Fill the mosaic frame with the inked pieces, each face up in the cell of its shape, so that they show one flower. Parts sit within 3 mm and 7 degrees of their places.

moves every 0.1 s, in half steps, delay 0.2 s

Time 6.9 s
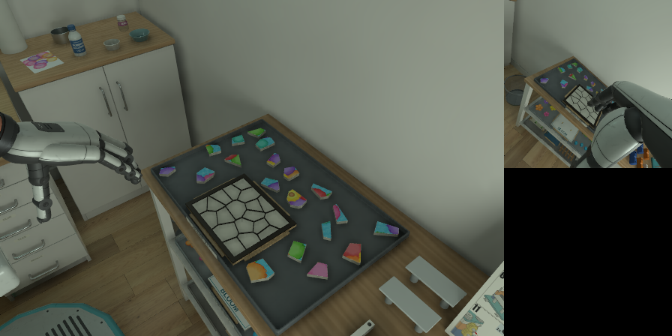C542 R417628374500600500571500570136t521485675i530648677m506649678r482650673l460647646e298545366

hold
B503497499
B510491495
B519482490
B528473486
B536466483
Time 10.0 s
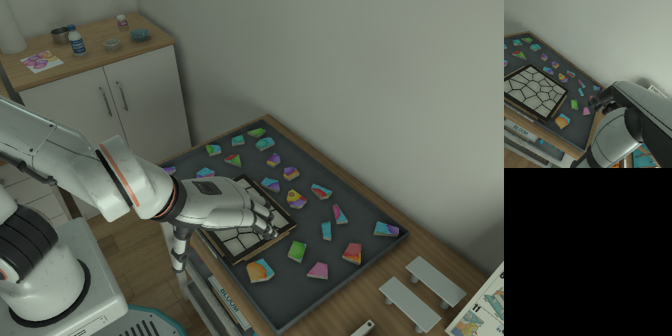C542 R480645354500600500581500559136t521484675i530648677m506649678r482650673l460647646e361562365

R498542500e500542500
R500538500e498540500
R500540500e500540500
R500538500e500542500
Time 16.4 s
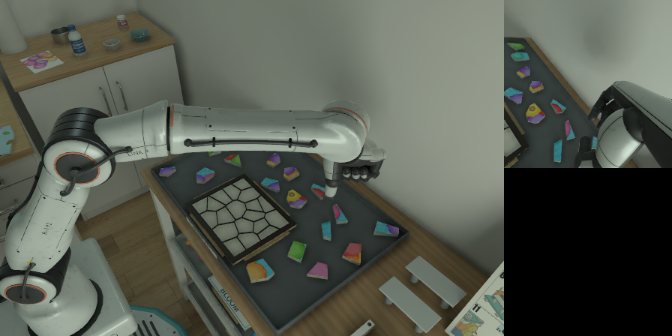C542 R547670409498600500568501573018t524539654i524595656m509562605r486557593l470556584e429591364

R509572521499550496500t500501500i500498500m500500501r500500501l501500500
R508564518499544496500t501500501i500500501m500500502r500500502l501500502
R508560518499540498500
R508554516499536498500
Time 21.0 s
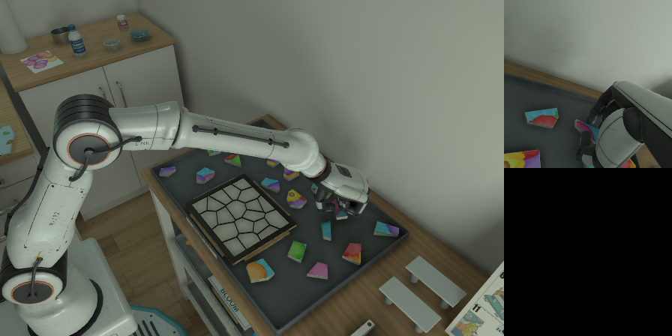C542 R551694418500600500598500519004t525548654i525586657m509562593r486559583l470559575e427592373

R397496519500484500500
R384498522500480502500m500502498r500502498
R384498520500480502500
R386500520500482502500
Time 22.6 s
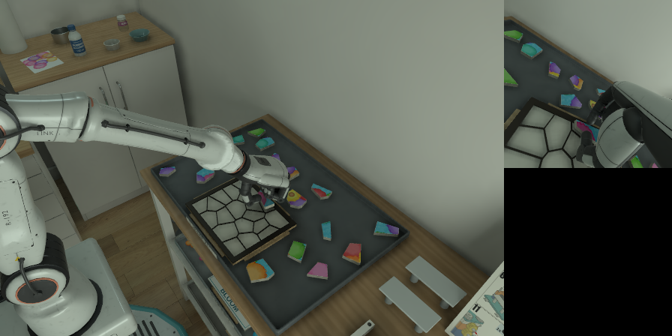C542 R502695427500600500589501545006t525548655i525586657m509564589r486561579l469560572e396579364

R500510500
R498508500
R499506498t501504498i501496498
R500504498t500501499i500499499
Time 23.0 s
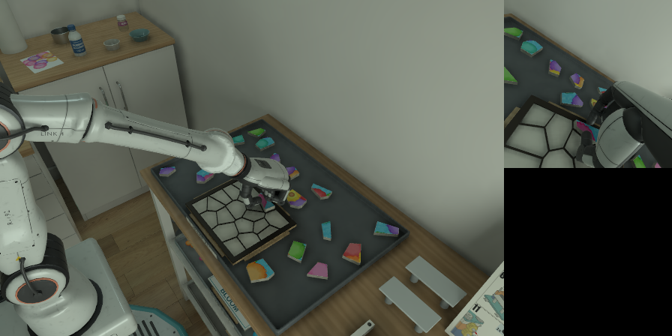C542 R503697427499600500589501545006t525548655i525586657m509564589r486561579l469560572e398580365

Rt500499500i500501500
R498500500t500499500i500502500
Rt500498500
Rm500498507r500499502l500499502
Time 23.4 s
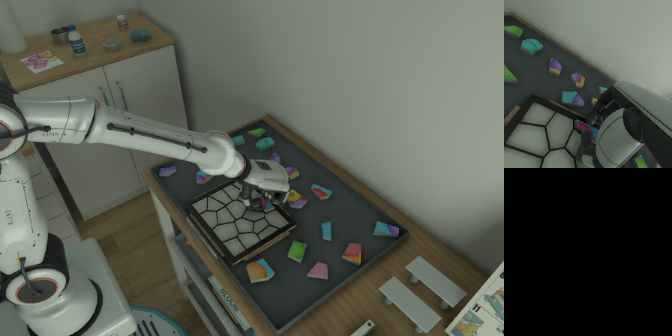C542 R503698427499600500589501545006t525548654i525586657m509564589r486561579l469560572e398580365

Rm500499508r500497509l501497508
Rm500500508r500498507l501498505
Rm499500508l501498507
R500496498m499499507r500500503l501498506
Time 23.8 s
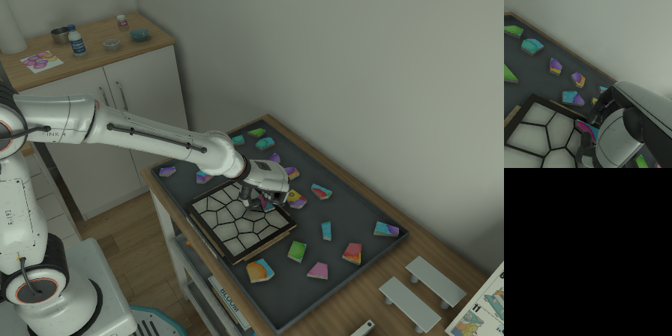C542 R502699427500600500589501545008t525546654i525587657m509563596r486558585l469557577e398580365

R500488498m500499505
R500478498t500497500i499503500r500500503
R502468499t499492500i498508500m500500502r500500503l500500501
R510466494500498500500t499486502i498513500r500500503
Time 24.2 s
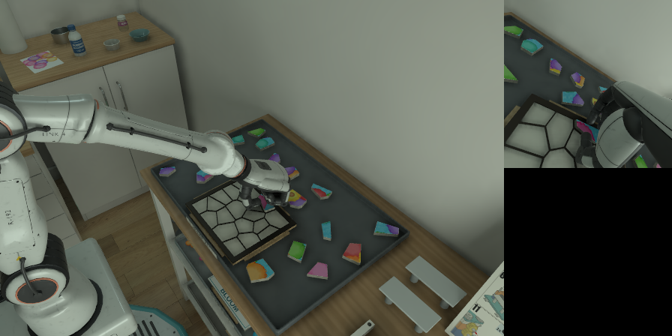C542 R503697427500600500589501545008t525546654i525588657m509562604r486558589l470555583e397579365

R535472484500496500500t495485510i497515510
R564482474500496502500t497489512i498511512r500499502
R591492464499496504500t497495508
R609498456499494504500t498498504i500502503
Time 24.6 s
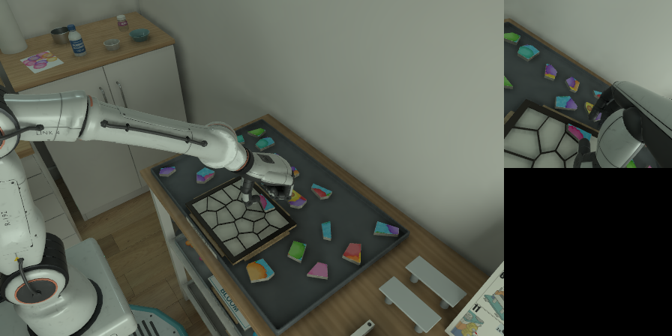C542 R508691425500600499588501547033t521529662i522605664m509562605r486558593l469555584e400580365

R619498450498492501500t501499501
R619500450498492501500t501499500
R617498450498494501500t502499500
R619498450498494500500
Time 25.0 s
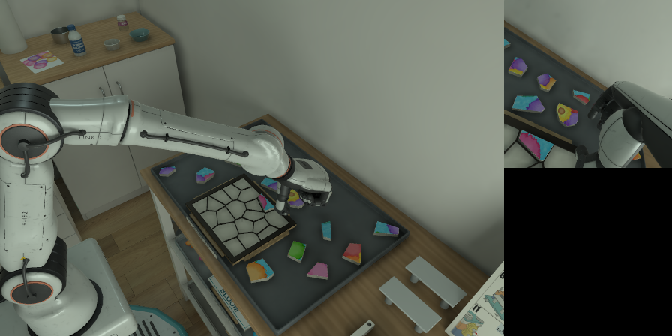C542 R535691414496600497585505552038t521526667i522608669m509562605r486557594l469555584e419586367

R616498452500494500500
R616498452498494500500
R600500458498494500500
R584498465498494500500
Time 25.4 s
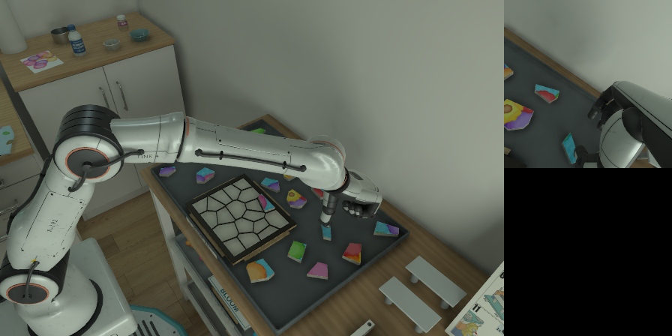C542 R557691404493600496583508556039t522525668i522609669m509562605r486557594l469555584e441600366

R577498469
R570502474500498498500
R557504479500496498500
R530506487
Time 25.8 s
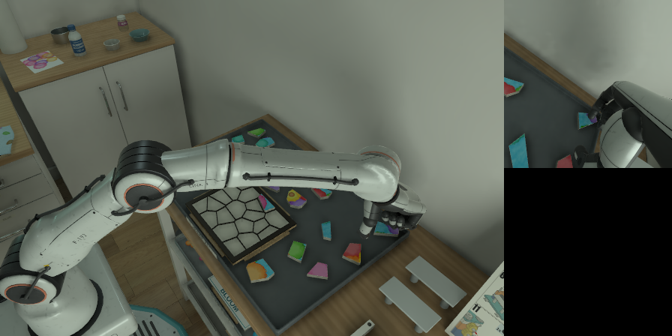C542 R576691397492600495580510559039t522525668i522609669m509562605r486557594l469555584e457618364

R509504496
R502500500
hold
hold
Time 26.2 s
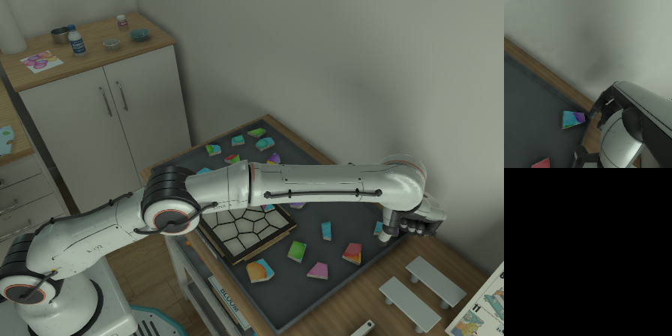C542 R582693394492600495579509560039t522525668i522609669m509562605r486557594l469555584e461625364

hold
hold
hold
R496498501
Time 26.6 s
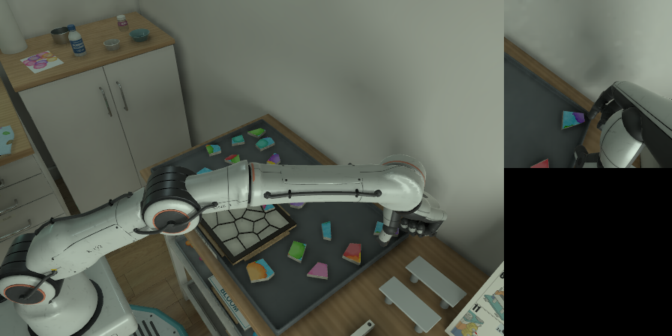C542 R582693394493600495579509560039t522525668i522609669m509562605r486557594l469555584e461625364

hold
hold
R500504502
R500512502
R500514502
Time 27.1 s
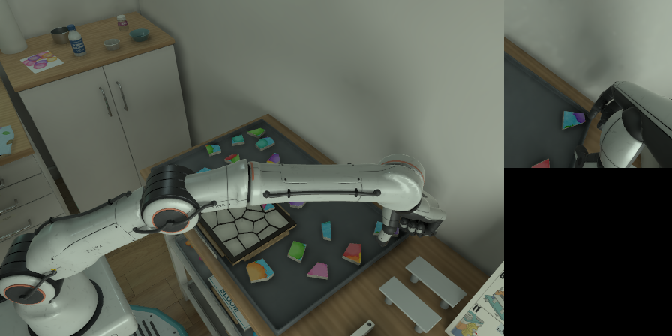C542 R582693394493600495579509560039t522525668i522609669m509562605r486557594l469555584e460624364

R498510500
R498506500
hold
R493500503
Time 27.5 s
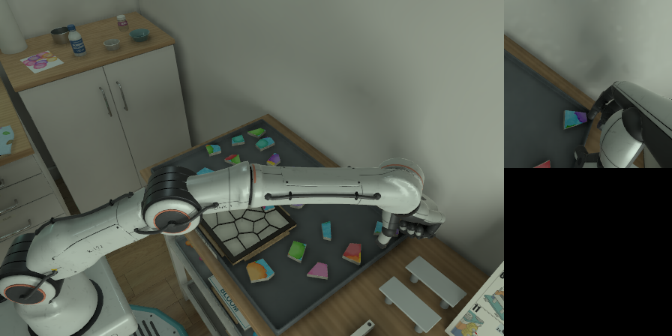C542 R582696395493600495579509560039t522525668i522609669m509562605r486557594l469555584e461625364

R487498503
R476496507
R467496511
R462496514498500500500
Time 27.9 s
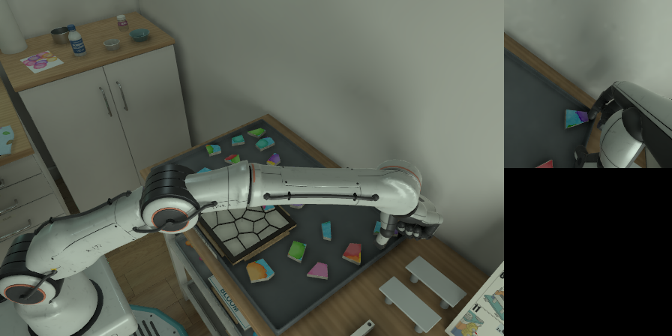C542 R581696395493600495579509560039t522525668i522609669m509562605r486557594l469555584e458621364

R462498512
R469498509
R480498506
R491494502
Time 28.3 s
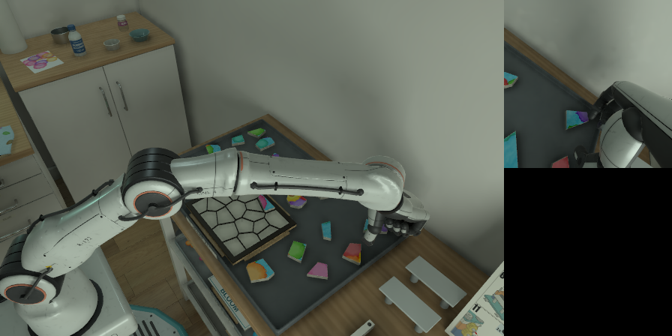C542 R573696398493600494580509560039t522525668i522609669m509562605r486557594l469555584e452612365

R498488501t500502496i500497495
R498490501500498500500t502508487i502492487
R498494501502494500500t502511489i502490491
R499498506502486499500t500502499i500499500m500500499r500500499
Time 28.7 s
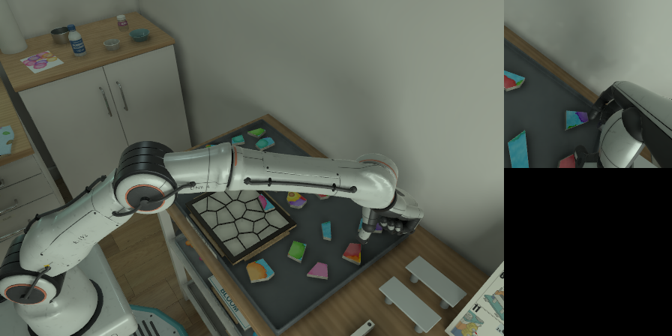C542 R572695398493600494579509560032t522529662i522603662m509562605r486557594l469555584e452611365

R500500510503478497500t500498500i500501498m500500501r499500500
R497504514503470497500t500499497i500499496m500500501
R497504514505466497500t501502496r500500501
R496502516507466496500t501503498i501496499
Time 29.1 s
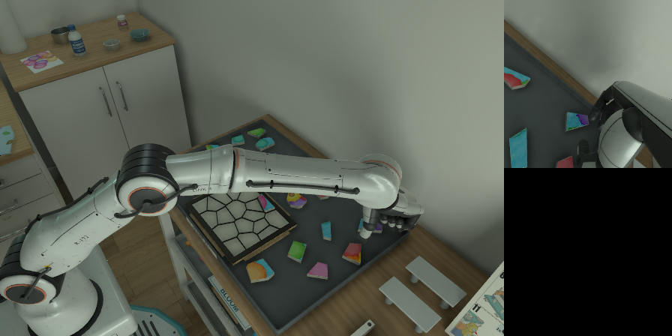C542 R572695400495600495571507570028t523532658i523601658m509562606r486557593l469555584e454614365

R496502516507464496500t501504499
R499502514507464497500t500504500i500499500m500500499r500500499
R499504514506466499500t500502500i500499500r500501500
R497504514506470499500i500499500r500500499
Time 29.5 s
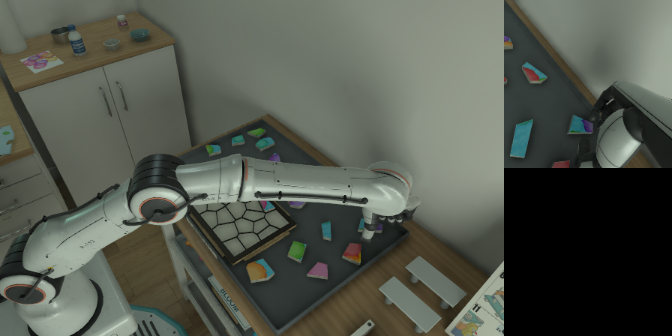C542 R572696404500600498549502587022t524536654i524597656m509562606r486557594l469555584e459621364

R497502512504474499500t500502499i500496499m500500497r500501497l501501498
R496500507504482501500t500499500i500499500m500500501r499500500l501500500
R497500503502492500500i500501501r500500501
R498498501m500500502
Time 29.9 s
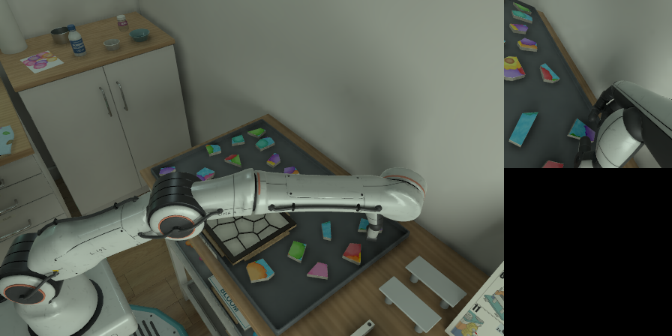C542 R572697407501600501529499596018t524539654i524594656m509562603r486557592l470556583e464632363

hold
hold
hold
R498506500500496500500
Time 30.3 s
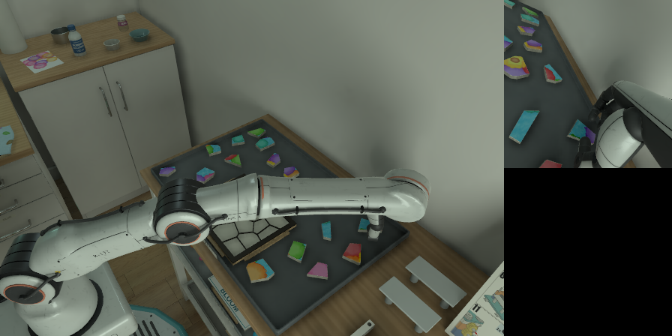C542 R572697407501600502528498596021t524537654i524596657m509562606r486557594l470555584e464632363

R497512497500494500500
R497518497500496500500
R498514500500498500500
R498514500500498500500
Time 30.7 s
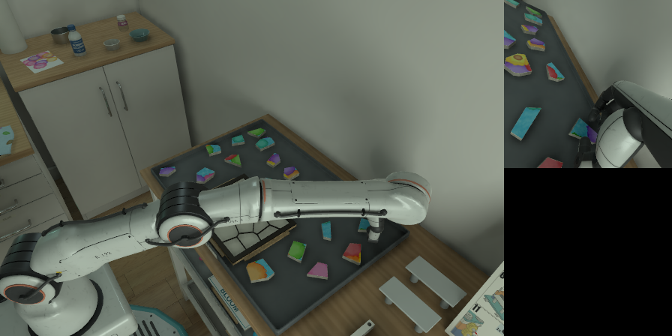C542 R572700407501600502525498597021t524537654i524596657m509562606r486557594l470555584e465634363

R498508500t500504500i500497500
R498504500t501506500i501495500
Ri501495500
Ri500495500
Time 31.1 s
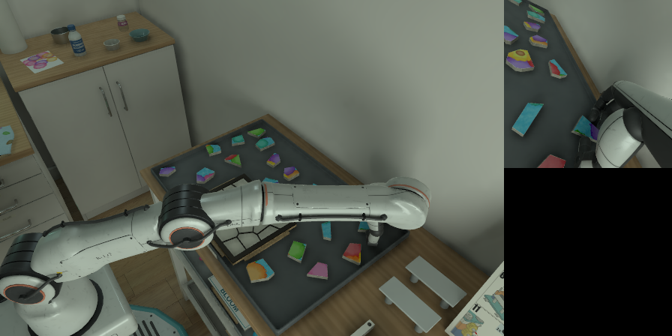C542 R572702407501600502524498597015t524541655i525593657m509562606r486557594l470555584e466636363

R496500499t500498500i500499499
Rt500500499i500497498m500500497r500500498l500501499
Rt500503498i501495497m500499495r500500496l501500496
R498498500500500500500r500500496l501501496
